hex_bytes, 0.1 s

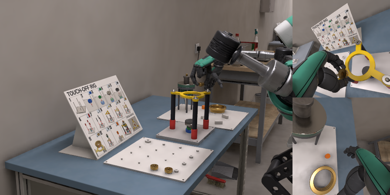R 398 464 2108, 15 95 -29, -43 32 84, 96, tips 15 -25 116, 21 119 116, 4 120 117, -12 120 114, -28 115 94. L 252 331 1645, 0 100 0, 100 0 7, 23, tips 15 -29 124, 24 -66 125, 6 -67 125, -10 -43 55, -22 -42 51. Base. Camera 587, 0 24 97, 100 -1 0

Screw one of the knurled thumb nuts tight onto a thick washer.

8008008008008008000008008008008008008008008008008008008008008008008FD8A280280181A7A8E9D800800800800800800800800800800800800800800800800800800
